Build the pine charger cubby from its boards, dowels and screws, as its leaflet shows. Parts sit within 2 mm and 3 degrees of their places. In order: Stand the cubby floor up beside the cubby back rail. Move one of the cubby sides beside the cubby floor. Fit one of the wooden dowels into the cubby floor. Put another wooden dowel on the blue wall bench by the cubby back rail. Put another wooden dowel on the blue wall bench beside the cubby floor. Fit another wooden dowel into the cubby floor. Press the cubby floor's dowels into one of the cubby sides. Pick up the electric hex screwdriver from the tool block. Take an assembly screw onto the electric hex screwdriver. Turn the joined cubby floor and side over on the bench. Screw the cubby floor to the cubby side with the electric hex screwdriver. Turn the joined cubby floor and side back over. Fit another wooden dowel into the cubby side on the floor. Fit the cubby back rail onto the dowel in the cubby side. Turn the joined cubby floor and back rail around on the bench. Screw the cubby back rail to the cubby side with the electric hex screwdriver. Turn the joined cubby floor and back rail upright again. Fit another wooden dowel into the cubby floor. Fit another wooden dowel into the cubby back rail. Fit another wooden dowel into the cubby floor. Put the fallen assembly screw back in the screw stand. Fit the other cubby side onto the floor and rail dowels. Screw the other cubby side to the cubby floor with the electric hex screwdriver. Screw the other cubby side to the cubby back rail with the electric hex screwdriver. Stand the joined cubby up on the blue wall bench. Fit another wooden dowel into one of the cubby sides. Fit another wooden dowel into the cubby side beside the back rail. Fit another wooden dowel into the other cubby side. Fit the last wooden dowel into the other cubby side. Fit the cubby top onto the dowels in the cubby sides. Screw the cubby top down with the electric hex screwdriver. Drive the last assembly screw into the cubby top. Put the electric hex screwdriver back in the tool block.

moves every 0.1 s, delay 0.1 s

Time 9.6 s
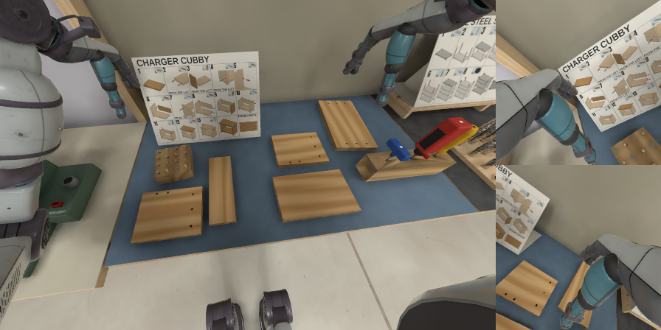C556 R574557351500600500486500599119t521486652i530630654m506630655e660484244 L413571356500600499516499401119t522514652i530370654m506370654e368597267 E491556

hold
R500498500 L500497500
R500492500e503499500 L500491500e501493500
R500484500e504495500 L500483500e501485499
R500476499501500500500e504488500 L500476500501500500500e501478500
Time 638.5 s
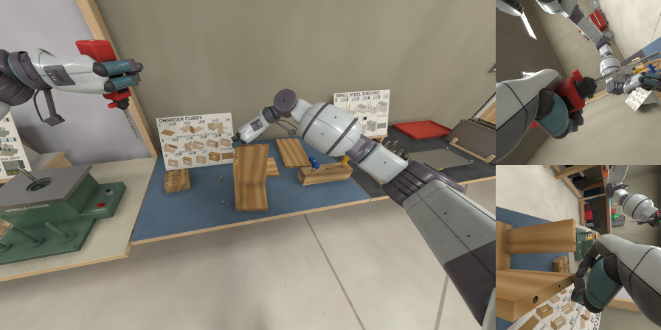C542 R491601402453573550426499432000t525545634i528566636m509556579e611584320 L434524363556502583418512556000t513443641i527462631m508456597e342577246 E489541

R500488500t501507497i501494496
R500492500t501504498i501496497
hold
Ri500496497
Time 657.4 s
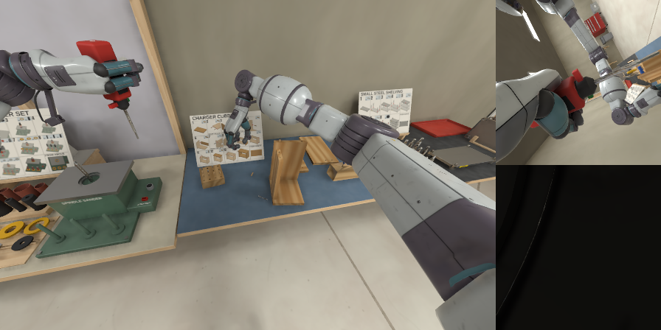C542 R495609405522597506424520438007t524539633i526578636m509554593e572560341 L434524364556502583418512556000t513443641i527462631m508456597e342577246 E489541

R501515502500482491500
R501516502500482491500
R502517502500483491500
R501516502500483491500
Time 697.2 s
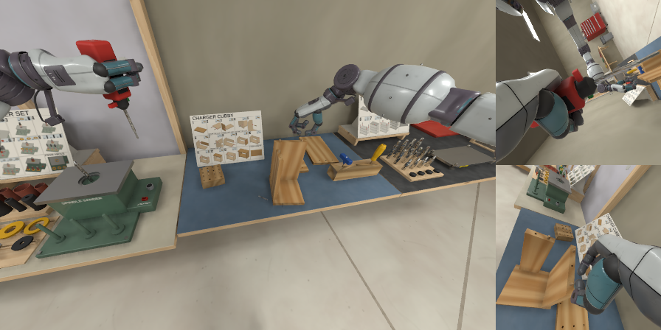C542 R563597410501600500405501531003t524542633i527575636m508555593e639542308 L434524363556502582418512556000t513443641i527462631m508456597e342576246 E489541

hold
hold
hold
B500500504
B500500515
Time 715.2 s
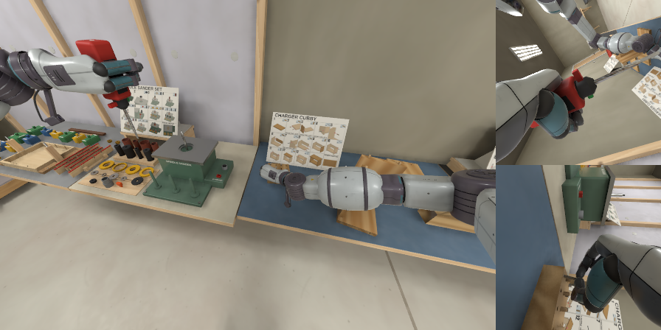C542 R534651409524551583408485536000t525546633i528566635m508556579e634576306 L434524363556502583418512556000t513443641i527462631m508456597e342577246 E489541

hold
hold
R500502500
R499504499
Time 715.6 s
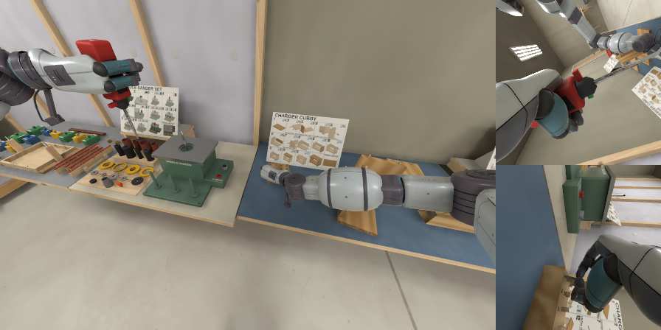C542 R534651409524551583408485536000t525546633i528566635m508556579e634576306 L434524363556502583418512556000t513443641i527462631m508456597e342577246 E489541

R499505498
R498505498
R498506498
R499506498
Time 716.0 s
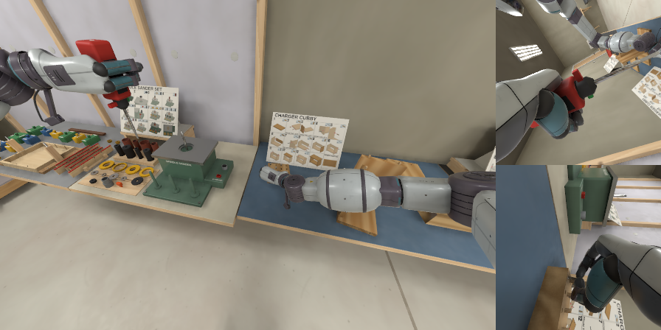C542 R533653409525551583408485536000t525546633i528566635m508556579e634577305 L434524363556502583418512556000t513443641i527462631m508456597e342577246 E489541

hold
hold
hold
hold
Ri500498499
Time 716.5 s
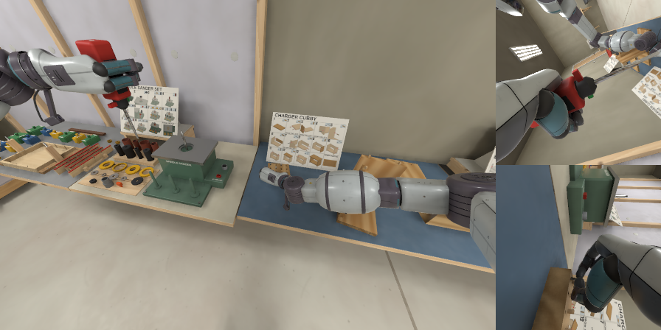C542 R533655409524551583408485536000t525546634i528566635m508556579e633578305 L434524363556502583418512556000t513443641i527462631m508456597e342577246 E489541

Rt500501500i500499500
Rt500499500i500501500
hold
R500500500t500498500i500501500
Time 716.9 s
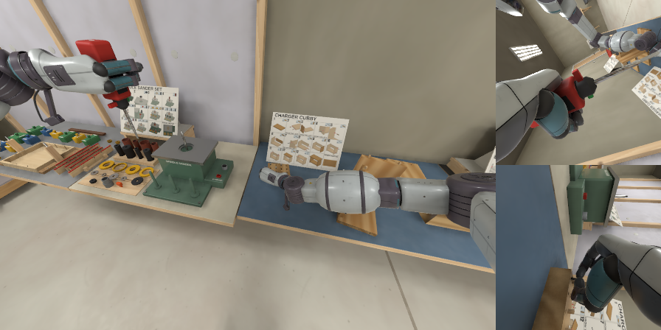C542 R533655408524551583408485536000t525545634i528566636m508556579e633578305 L434524363556502583418512556000t513443641i527462631m508456597e342577246 E489541

Rt500498500i500502500
Rt500496500i500503500
Rt500494500i499509500m500499504
Rm500500507
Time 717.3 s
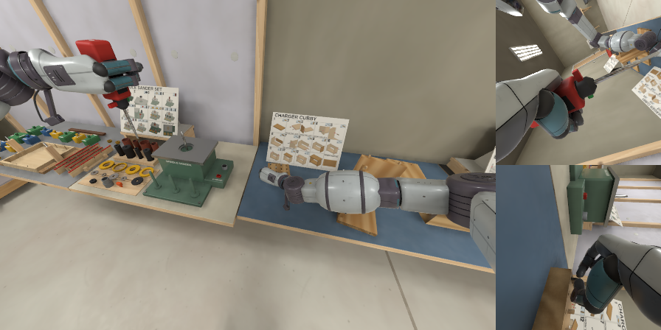C542 R533655408524551583408485536000t525542634i528569635m508556579e633578305 L434524363556502582418512556000t513443641i527462631m508456597e342577246 E489541

Rt500498500m500500507
Rt499501500m500500507
Rm500499506
Rm500499505
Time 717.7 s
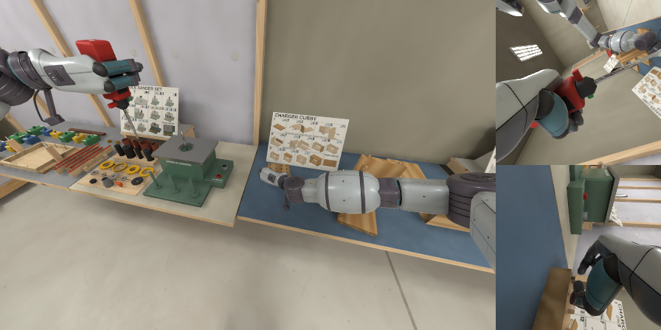C542 R533655408524551583408485536006t524539634i527576636m508555588e633578305 L434524363556502582418512556000t513443641i527462631m508456597e342577246 E489541

Rm500499503
Rm500500502
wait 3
R500499500
R500493499
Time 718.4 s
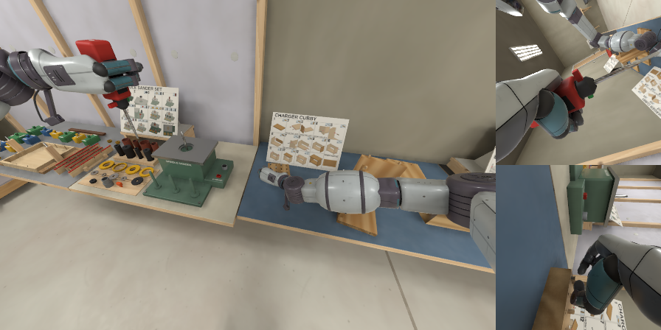C542 R533655408524551583408485536005t524540634i527576636m508555593e633578305 L434524363556502582418512556000t513443641i527462631m508456597e342577246 E489541

R500486498
R500481497
R500481498e504487501
R500481498
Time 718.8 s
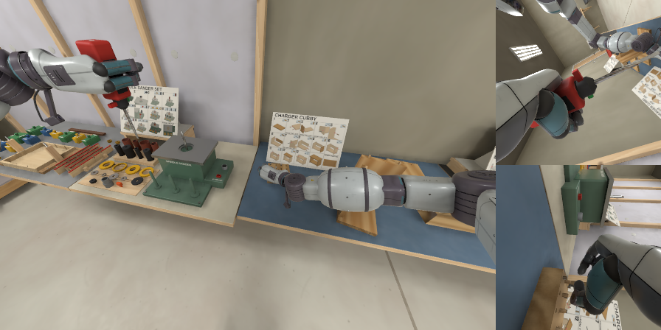C542 R533649408524551583408485536005t524540634i527576636m508555593e635576305 L434524363556502582418512556000t513443641i527462631m508456597e342577246 E489541

R500483498
R500490498
hold
hold
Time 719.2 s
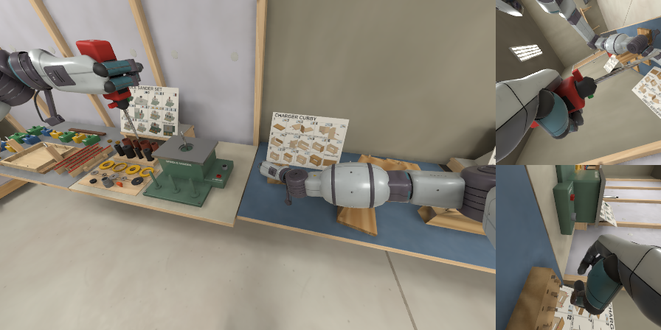C542 R533643407524551583408485536005t524540634i527576636m508555593e636572305 L434524363556502582418512556000t513443641i527462631m508456597e342577246 E489541

hold
R500481500t500501499i500499499
R500465500t500504498i500497498m500500498
R500468500t500501499i500499499m500499500
Rt500503499i500497499m500500499
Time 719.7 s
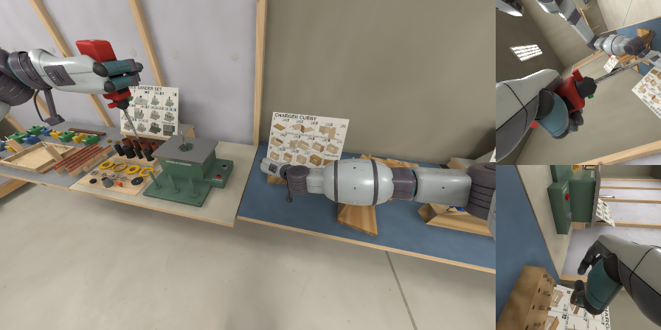C542 R533636407524550583408485536004t524541633i527575635m508555593e638569304 L434524363556502582418512556000t513443641i527462631m508456597e342577246 E489541

R500499500t501504499i501496499m500500496
Rt501505498i501495498m500500496
Rt500498501i500502501m500500502
Ri499504502m500500503
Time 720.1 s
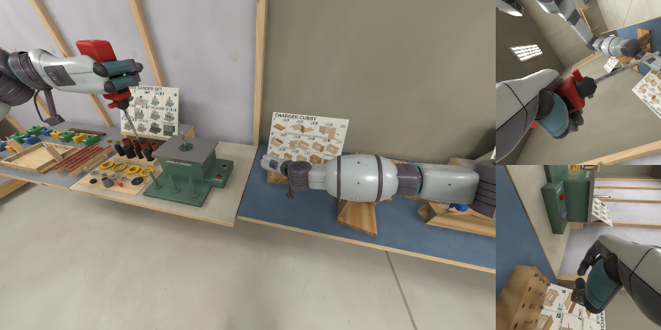C542 R533634407524551583408485536000t525545631i528571633m509554589e638567304 L434524363556502583418512556000t513443641i527462631m508456597e342577246 E489541

Rt499494504i498507504m500501503
Rt499481514i497524509m499504512
Rt499453518i498553507m497533540
Rt496426502i501568498m496572544
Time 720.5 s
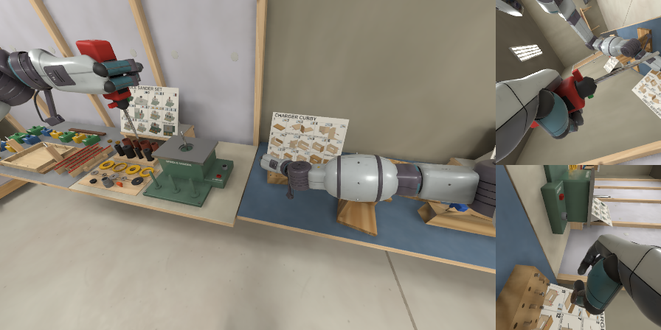C542 R533634407524551583408485536009t524538637i526580638m508555594e638567305 L434524363556502582418512556000t513443641i527462631m508456597e342577246 E489541

Rt497435488i505559488m498592526
Rt498458480i506534488m500569504
Rt500484487i504516492
Rt501495494m501517494
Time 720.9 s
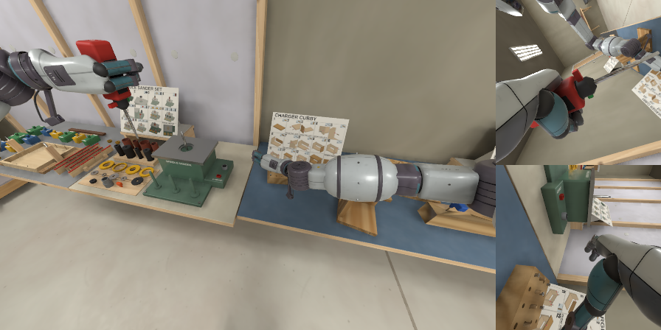C542 R533634407524551583408485536119t521462637i528654634m505643637e638567304 L434524363556502583418512556000t513443641i527462631m508456597e342577246 E489541

Rt501498497m500510496
R500494500e500493502
R500477499e504484501
R500459499e507477499
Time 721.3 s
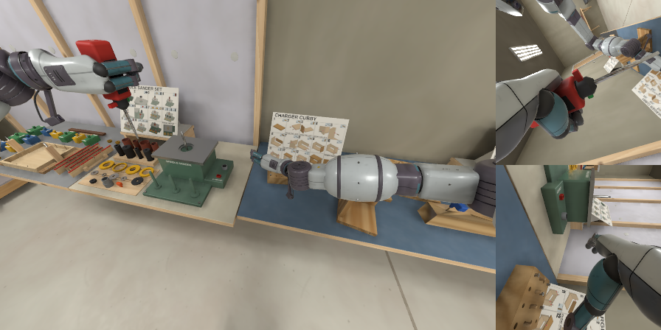C542 R533633407524551583408485536119t522456630i530660631m506660632e638567305 L434524363556502583418512556000t513443641i527462631m508456597e342577246 E489541

R501452499500500499500e508475497
R501450500e508474497
R501451500e506475498
R500452500499500500500e506477497
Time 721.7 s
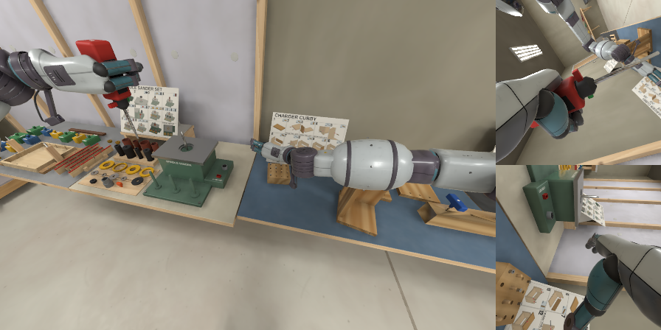C542 R533615407524550583408485536119t522456630i530660631m506660631e641557304 L434524364556502582418512556000t513443641i527462631m508456597e342577246 E489541

R500451500e505477497
R500451500e505476497
R500453499e503478498
R500456499e502480498
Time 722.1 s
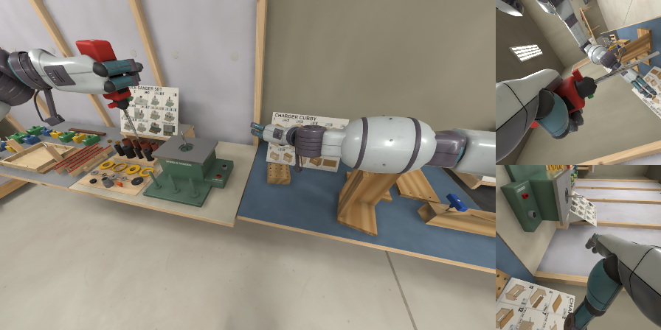C542 R533595407524551583408485536119t522456630i530660631m506660631e643547303 L434524363557502582418512556000t513443641i527462631m508456597e342577246 E489541

R501474500
R501492500
hold
hold
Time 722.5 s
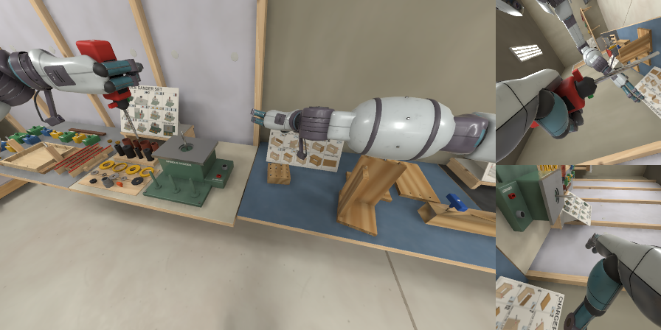C542 R533583407524551583408485536119t522456630i530660631m506660631e644542302 L434524363556502582418512556000t513443641i527462631m508456597e342577246 E489541

B500499499
B502496496
B506492491
B510486485
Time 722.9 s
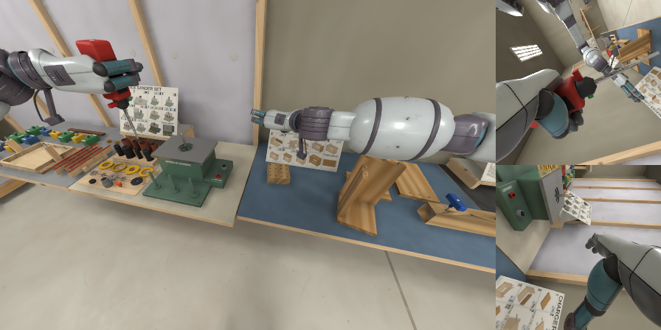C542 R533583407524551583408485536119t522456630i530660631m506660631e644542302 L434524363556502582418512556000t513443641i527462631m508456597e343577246 E489541

B513481479
B516475474
B518471470
B520467466
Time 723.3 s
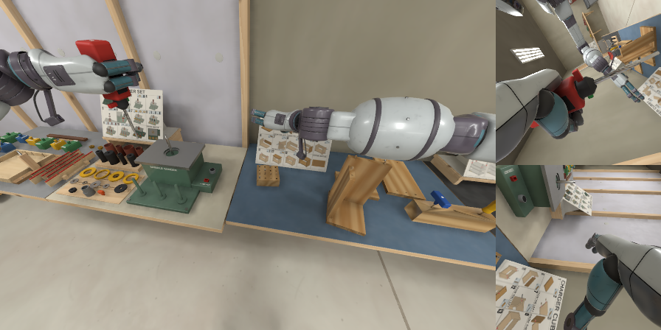C542 R533583407525551583408485536119t522456630i530660631m506660631e644542302 L434524363557502582418512556000t513443641i527462631m508456597e343577246 E489541

B522465462
B524462460
B525461459
B525460458
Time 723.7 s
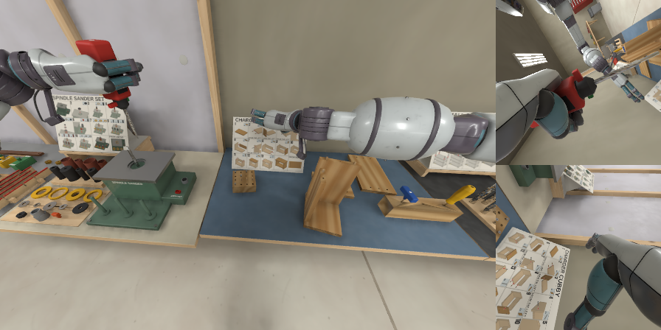C542 R533583407524551583408485536119t522456630i530660631m506660631e644542302 L434524363557502582418512556000t513443641i527462631m508456597e343577246 E489541

B524460458
B524461459
B523464462
B521466464
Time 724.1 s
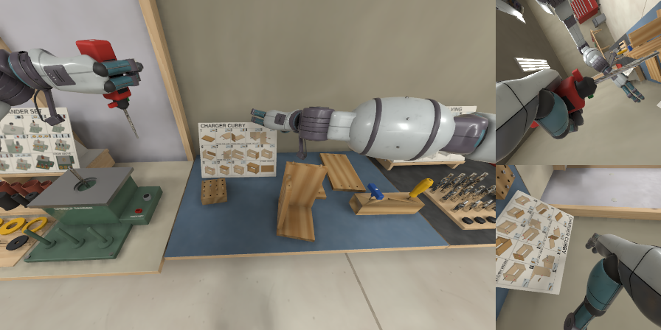C542 R533584407524551583408485536119t522456630i530660631m506660631e644542302 L434524363557503582418512556000t513443641i527462631m508456597e342577246 E489541

B519469467
B517473471
B514478477
B511483482
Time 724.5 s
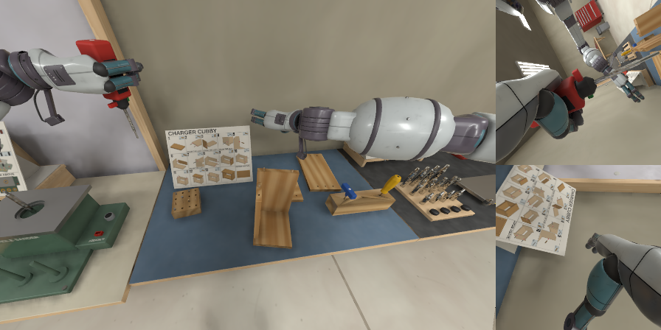C542 R533584407524551583408485536119t522456630i530660631m506660631e644542302 L434524363557503582418512556000t513443641i527462631m508456597e342576246 E489541

B508489488
B504495493
hold
hold
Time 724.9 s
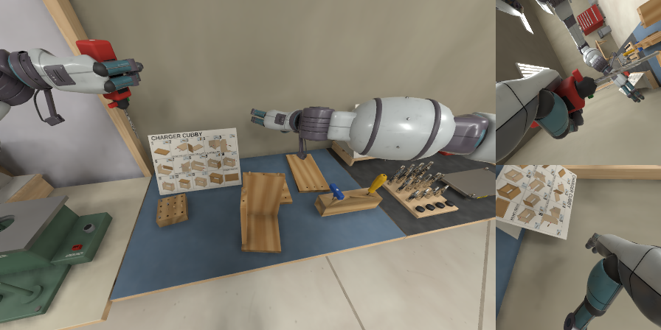C542 R533584407524551583408485536119t522456630i530660631m506660631e643542301 L434524363556503583418512556000t513443641i527462631m508456597e342576246 E489541

hold
hold
hold
hold
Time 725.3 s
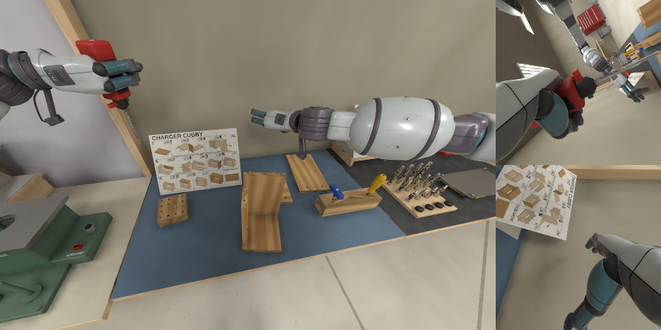C542 R533583407524551583408485536119t522456630i530660631m506660631e644542302 L434524363556502583418512556000t513443641i527462631m508456597e342577246 E489541

hold
hold
R501507497497494497500t500502502i500498502m500498502
R502515495494487494500t500506505i500494506m500495506
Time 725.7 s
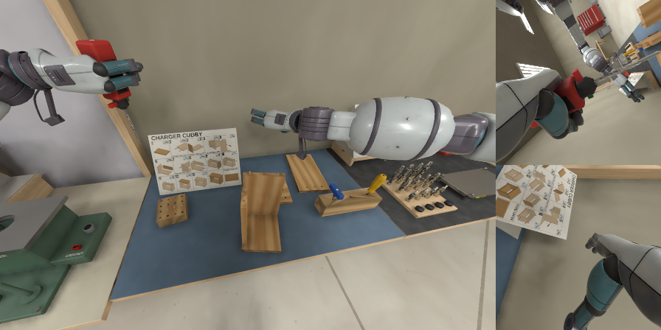C542 R533583407524551583408485536119t522456630i530660631m506660631e644542302 L434524363556502582418512556000t513443641i527462631m508456597e342577246 E489541

R504519494493484492500t500509509i500491508m500491508
R503518494492483492500t500511510i500489510m500489510
R502518494492483493500t500504505i500494505m500494505
R502517495492484493500t500503502i500495504m500495504
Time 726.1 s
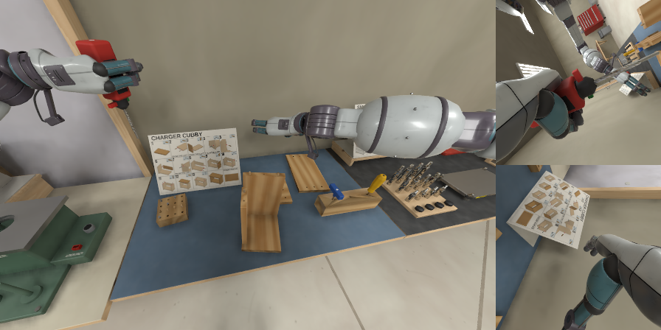C542 R533591405513556582402497518119t521464638i530651639m506652640e646538299 L434524363556502582418512556000t513443641i527462631m508456597e342577246 E489541

R502518494492485493500e494470503
R502517495492485493500t500502500
R502516495492486493500t500502501
R502514496493487494500e492486506
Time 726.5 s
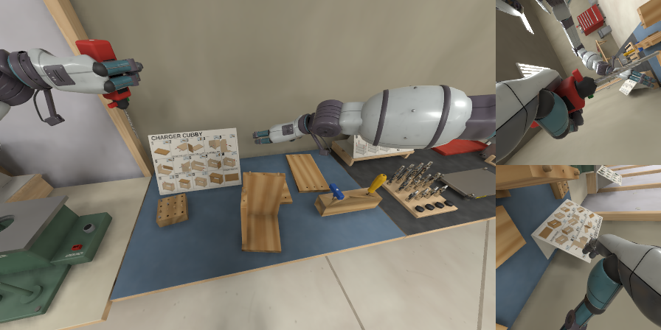C542 R533598402501563578400507495119t522467640i530647643m506647643e645527299 L434524363556502582418512556000t513443641i527462631m508456597e342577246 E489541

R502514496493487494500e494501507
R502517495492485493500t500501500e495510508
R501517496492484493500t500499499i500498501m500499501e492512511
R500519495492483493500i500500501m500500501e491513512
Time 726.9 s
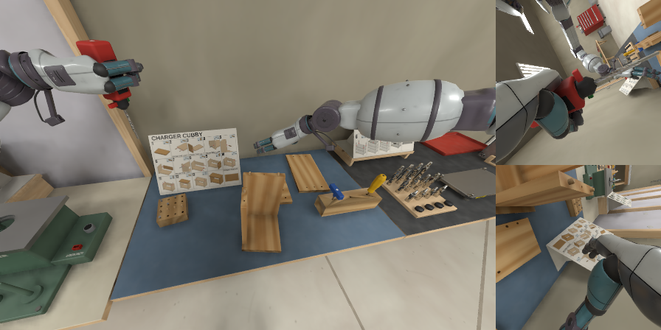C542 R534604401493570571404515475119t522469642i530646643m506647643e642525302 L434524363556502583418512556000t513443641i527462631m508456597e342577246 E489541

R500517495492484493500t499500500i500501500e490512513
R500517495492484492500i500501499e487509515
R501521495492484492500t500501500m500500499e485509517
R500514498493484493500
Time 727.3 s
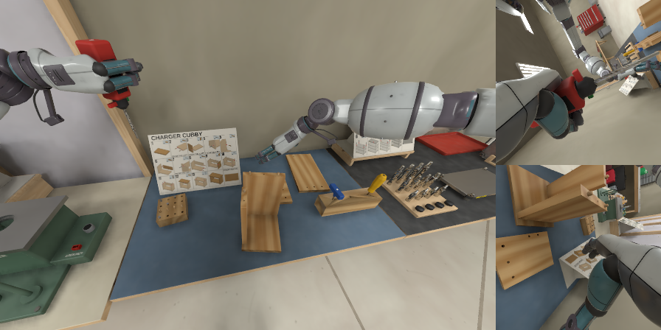C542 R534613397485579560415520452119t521470642i530646643m506647644e639530307 L434525363556503582418512556000t513443641i527462631m508456597e342577246 E489541

R501520495492484492500
R501516496493484492500
R501517496493484492500
R500518496493484492500e475502520
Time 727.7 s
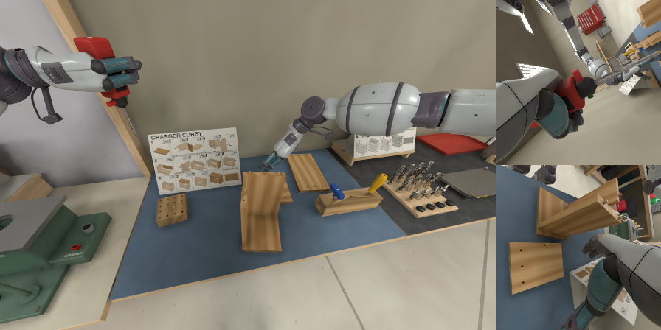C542 R534619395480586547430522432119t521471642i530646642m506647643e632532313 L434523363556502583418512556000t513443641i527462631m508456597e342576246 E489541

R500518496492485492500e473500520
R500518496493485491500t500498500
R500520496493484491500
R500519496493484492500
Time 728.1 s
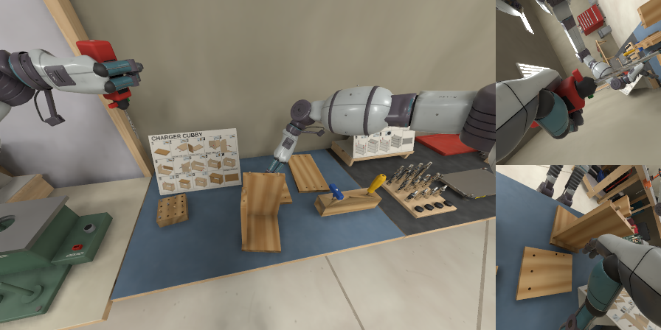C542 R534628393480592533450520416119t521471642i530646642m506647643e622535321 L434525364556502583418512556000t513443641i527462631m508456597e342577246 E489541

R500517497493484492500
R500518496493485491500e468505519
R499518496493485491500e466503518
R499519496493484491500
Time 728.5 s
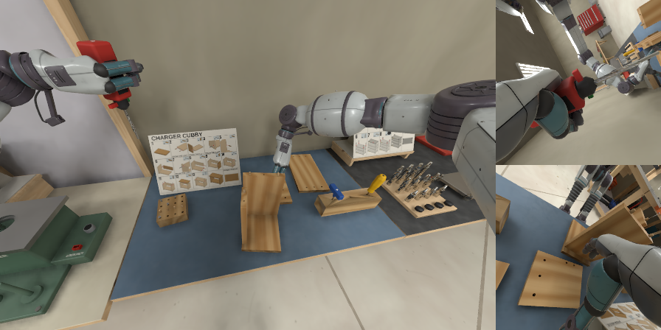C542 R534636391484597519473515405119t521469642i530646642m506647643e611538329 L434524364556502583418512556000t513443641i527462631m508456597e342577246 E489541

R499518497494484492500
R500520496493484491500
R500520496494484491500
R499523496494485492500e466512512
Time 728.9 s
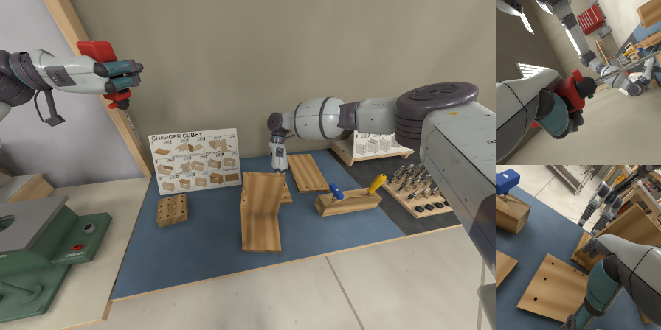C542 R534644388491599506497506400119t521469642i530646642m506647643e597541335 L434525364556503583418512556000t513443641i527462631m508456597e342577246 E489541

R499526496495487493500e468513510
R499528497497492495500e476515507
R500524499e486513504
R501514500
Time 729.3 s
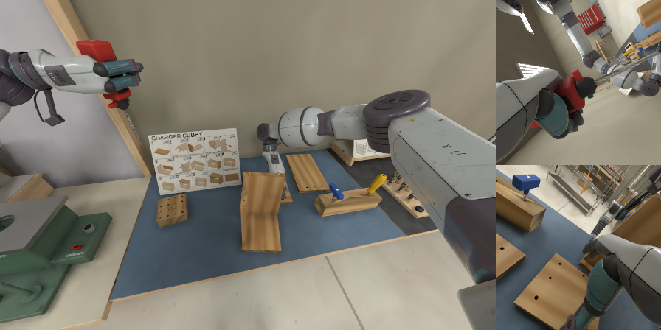C542 R534654386499600498515498401119t521469642i530646642m506647643e586547339 L434524363556502583418512556000t513443641i527462631m508456597e342577246 E489541

hold
R500499500
hold
hold
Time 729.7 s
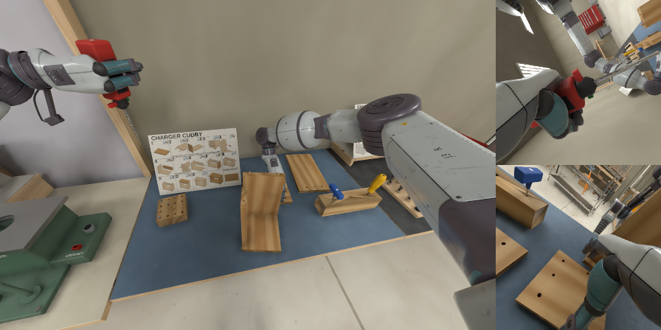C542 R534657386500600498515498401119t521469642i530646642m506647643e584549339 L434524363556502583418512556000t513443641i527462631m508456597e342577246 E489541

hold
R499499500
hold
hold
